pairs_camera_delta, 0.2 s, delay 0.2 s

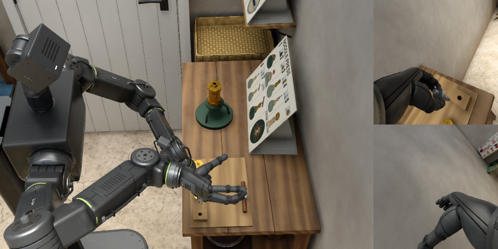R 102 110 1016, 94 -26 23, 35 69 -63, 81, tips 13 -10 103, 18 89 104, 3 90 105, -11 90 102, -24 88 86. L 48 246 1564, 4 65 76, -91 -29 29, 21, tips 13 -22 105, 20 -57 106, 5 -55 105, -8 -35 48, -18 -35 43. Base. Camera 1473, -4 -65 -76

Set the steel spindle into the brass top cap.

R: position x=+0 y=-1 z=+0 rotation rx=-0.1 ry=-0.1 rz=+0.1 | L: position x=+12 y=-106 z=+27 rotation rx=-0.7 ry=-10.9 rz=-12.8 grip=-15 thumb thumb_x=+2 thumb_y=-16 thumb_z=-4 index index_x=-1 index_y=+9 index_z=-2 middle middle_x=+0 middle_y=+6 middle_z=-3 ring ring_x=-1 ring_y=-1 ring_z=-1 little little_x=+0 little_y=+0 little_z=+0 | base forward=+0 left=+0 turn_left=+0.0
